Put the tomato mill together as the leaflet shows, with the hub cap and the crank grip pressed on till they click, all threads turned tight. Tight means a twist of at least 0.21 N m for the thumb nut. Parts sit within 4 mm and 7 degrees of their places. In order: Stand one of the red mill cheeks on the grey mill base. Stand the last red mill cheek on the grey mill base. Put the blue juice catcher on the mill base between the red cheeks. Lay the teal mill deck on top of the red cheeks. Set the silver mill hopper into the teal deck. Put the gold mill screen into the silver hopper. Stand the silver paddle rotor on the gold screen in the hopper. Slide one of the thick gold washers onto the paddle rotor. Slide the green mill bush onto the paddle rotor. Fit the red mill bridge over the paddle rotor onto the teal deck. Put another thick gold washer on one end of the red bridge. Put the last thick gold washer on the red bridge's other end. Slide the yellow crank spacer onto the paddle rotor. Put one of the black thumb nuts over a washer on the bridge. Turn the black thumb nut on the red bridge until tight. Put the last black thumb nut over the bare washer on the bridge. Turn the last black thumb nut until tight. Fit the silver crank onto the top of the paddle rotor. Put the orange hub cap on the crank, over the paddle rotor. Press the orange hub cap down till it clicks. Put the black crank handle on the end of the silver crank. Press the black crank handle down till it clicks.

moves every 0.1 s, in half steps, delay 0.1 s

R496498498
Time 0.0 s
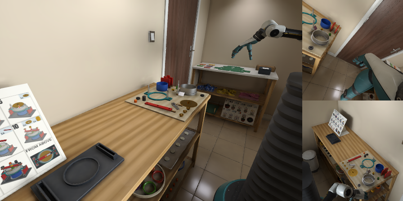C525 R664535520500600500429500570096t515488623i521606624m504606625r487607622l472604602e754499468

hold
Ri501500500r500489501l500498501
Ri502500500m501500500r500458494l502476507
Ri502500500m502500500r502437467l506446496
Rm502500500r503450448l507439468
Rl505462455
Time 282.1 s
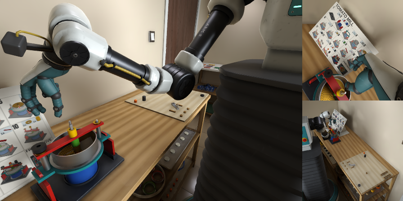C525 R433547337500600500401500516041t515519625i523575625m506575625r490541565l479539560e519535374

R507536584500474500500
R508532562500480500500
R506518531
hold
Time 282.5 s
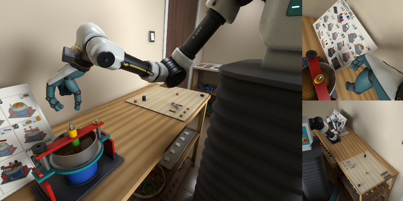C525 R434555354500600500400500499041t515519625i523575625m506575625r490540566l479539560e521533398

R501496498500500500500
R499496497
hold
B500500499
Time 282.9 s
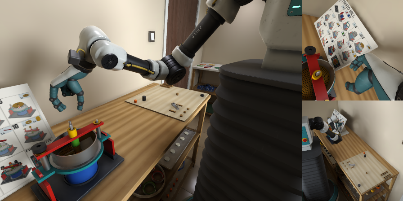C525 R434555354500600500400500498041t515519625i523575625m506575625r490540566l479539560e521533398

B498502491
B493505475
B488509457
B485512443
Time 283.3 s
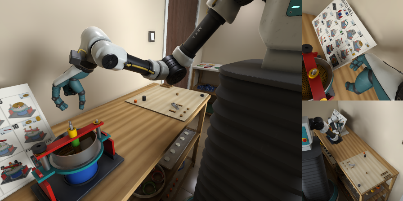C525 R436555361501600500400501503041t515519625i523575625m506575625r490540566l479539560e528533403

B483513435
B482514432
B483513437
B485511446
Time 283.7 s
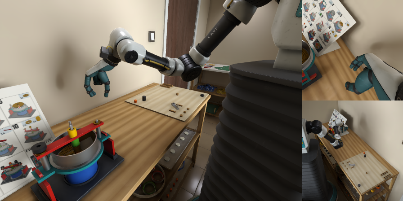C525 R452554390500600500402500522041t515519625i523575625m506575625r490540566l479539560e549533414

B489508459
B494505476
B497502488
B495501483
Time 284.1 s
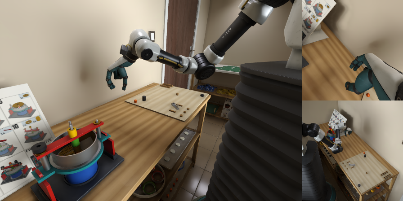C525 R463554405500600500405500532041t515519625i523575625m506575625r490540566l479539560e559533418

B490503467
B484505449
B479507438
B477507433
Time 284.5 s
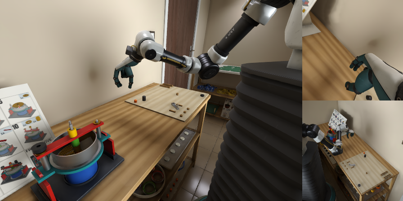C525 R478555424501600500410501544041t515519625i523575625m506575625r490540566l479539560e576533425

B478507434
B481506440
B486505454
B492503471
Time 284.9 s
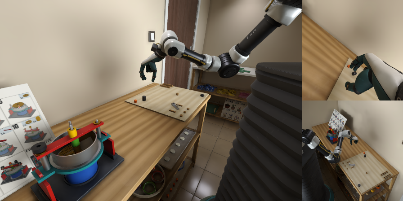C525 R502554444500600500418500557041t515519625i523575625m506575625r490540566l479539560e599533429

B496501486
B496500486
B491500473
B484500454
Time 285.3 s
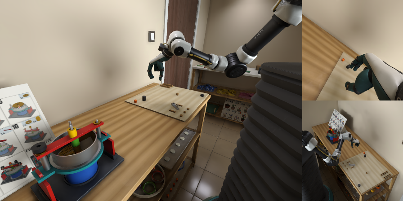C525 R510555452501600500422501563041t515519625i523575625m506575625r490540566l479539560e606533430

B480499441
B477499434
B477500433
B478500437
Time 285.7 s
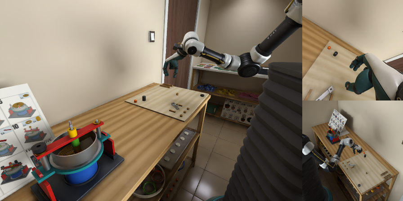C525 R539555469500600500433500574041t515519625i523575625m506575625r490540566l479539560e632533433

B483500448
B488500464
B494500482
hold
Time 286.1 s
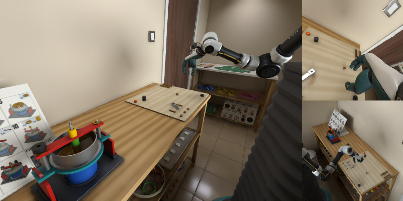C525 R563554480500600500444500583041t515519625i523575625m506575625r490540566l479539560e648533431

hold
hold
hold
hold
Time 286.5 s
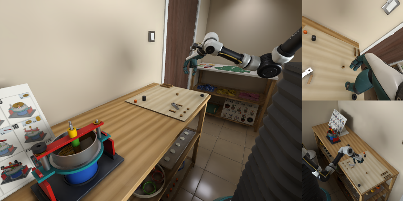C525 R562555480500600500444500583041t515519625i523575625m506575625r490540566l479539560e647533431

R521512507500494500500
R540530519500488500500
R560546532500482500500
R569554536500478500500
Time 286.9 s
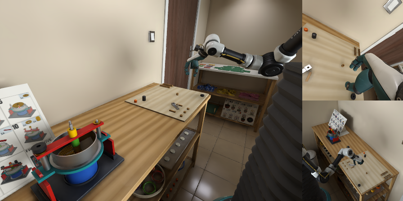C525 R570561484501600500438501578041t515519625i523575625m506575625r490540566l479539560e660528437

R573558538500476500500
R571558537501476503500
R569558536501478503500
R567558536500478500500
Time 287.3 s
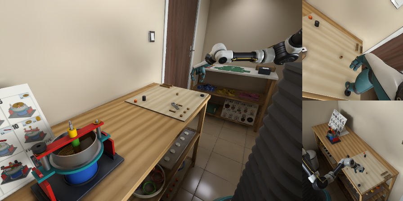C525 R583572491500600500427500568041t515519625i523575625m506575625r490540566l479539560e678513447

R562556533500480500500
R553554529500482500500
R537552520500488500500
R520546509500494500500
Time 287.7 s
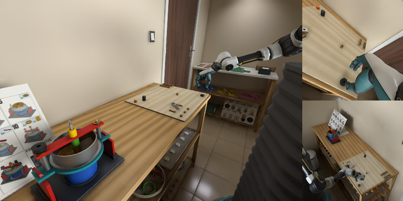C525 R596584498500600500418500557041t515519625i523575625m506575625r490540566l479539560e682509447

R506526501
hold
hold
hold
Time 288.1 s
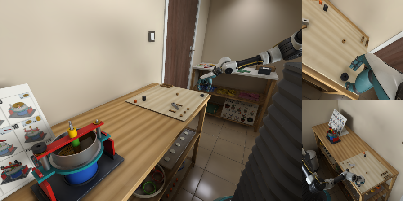C525 R597590499500600500417500556041t515519625i523575625m506575625r490540566l479539560e681512446

hold
hold
R496498498
hold
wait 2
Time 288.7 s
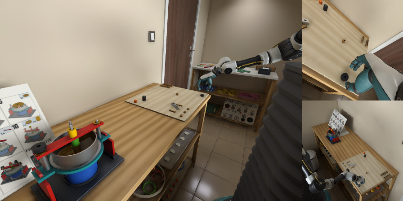C525 R597590499500600500417500556041t515519625i523575625m506575625r490540566l479539560e681513445

R498516499502500501500
R498534499
R497536497
R497528497
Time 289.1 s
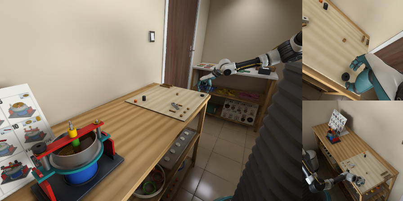C525 R597595499500600500417499556041t515519625i523575625m506575625r490540566l479539560e678518442

R499522497
R501520498t500506500i500496500m500495500
R501510498
R499504497t500506500i500496500m500495500
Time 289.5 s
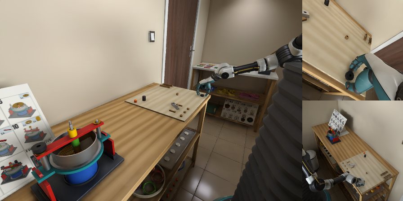C525 R597600499500600500417500556036t515522625i523573625m506572625r490540566l479539560e676522439

Rt500505500i500496500m500495500
Rt500505500i500496500m500495500
Rt500505500i500496500m500495500
Rt500500499i500496501m500499500
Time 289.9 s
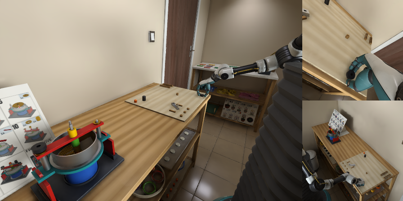C525 R597600499500600500417499556025t515527625i523568625m506567626r490540566l479539560e676522439

Ri500496500
Rt500505499i500500499m500497499
Rt501511498i500499499m500495498r500500498l500500498
R499492497r500500497l501500497
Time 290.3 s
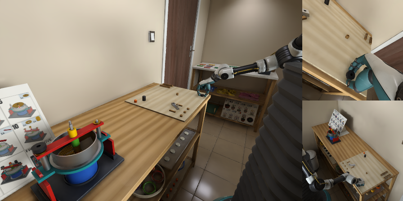C525 R597600499500600501417499556024t515527624i524567625m506566626r490540566l479539560e676522439

R499476497t501510498i499496499m500495498r500500497
R496452498500498500500t500510498i499495499m500494498r500500497l501501497
R490426493500494500500r500500497
R478408484500488500500r500500497l500500498
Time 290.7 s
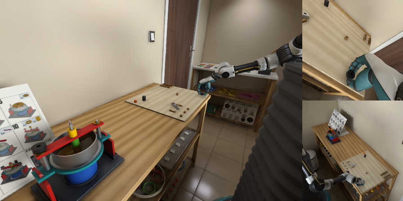C525 R596594499499600501417499556022t515529624i523567625m506566625r490540562l479540556e680515444

R458408471500476500500t500512497i499495499m500494498r500500497l500500498
R440418461499466497500i499494499m500493498l500500498
R432426455499460497500t501513496r500501498l500501498
R430428455500460500500r500501498l500501498
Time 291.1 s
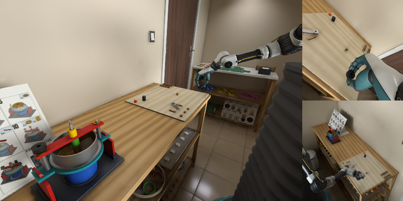C525 R587577493500600501408500539022t515529624i523567625m506565625r490540559l479540553e679504452

R430430455500460500500t501514496i500494498m500493497
R431430457500460500500m500492497r499501499l500501499
R431430457500460500500i499493498l500501499
R434434456499462497500r500502499
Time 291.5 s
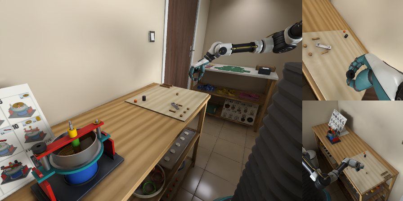C525 R573562485500600501401500511021t515530624i524567625m507565625r490541557l478541552e670507453

R442442462499468497500
R456454470500474500500
R477474483
R492490492500496500500
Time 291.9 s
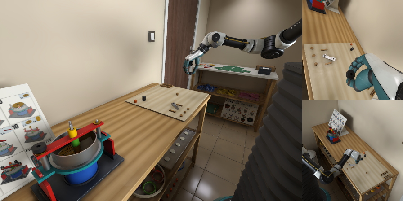C525 R562552478501600501401501489021t515530624i524567625m507565625r490543556l478542551e659513452

hold
hold
hold
hold
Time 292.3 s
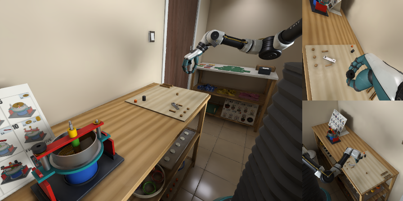C525 R562552478501600501401501489021t515530624i524567625m507565625r490543556l478542551e658513451

B501500504
B504500517
B508500534
B511500551
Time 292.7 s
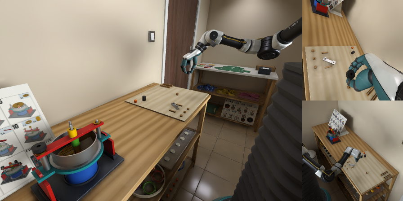C525 R555551474500600501401500484021t515529624i524567625m507565625r490543556l478542551e652513452

B514500562
B515500567
B515500565
B513500558
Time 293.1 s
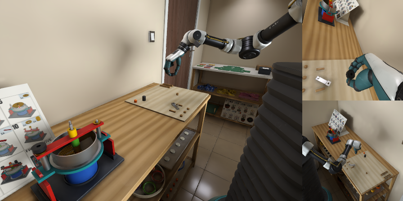C525 R524552458501600501406501466021t515530624i524567625m507565625r490543556l478542551e625513454

B510500547
B506500530
B503500515
B502499513
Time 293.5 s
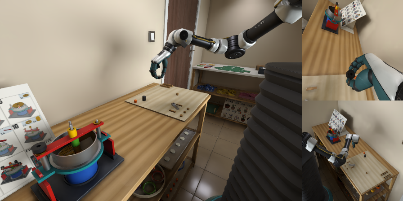C525 R510552446501600501410501457021t515530624i524567625m507565625r490543556l478542551e611513453

B505498526
B509496543
B512495557
B514495565
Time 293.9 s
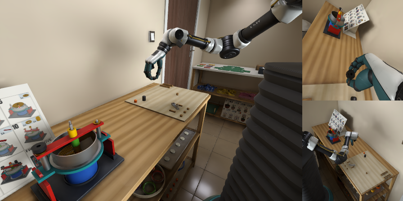C525 R497552433500600501415501447022t515529624i524567625m507565625r490543556l478542551e595513451

B515496567
B514496562
B511496552
R505494498 B507497537
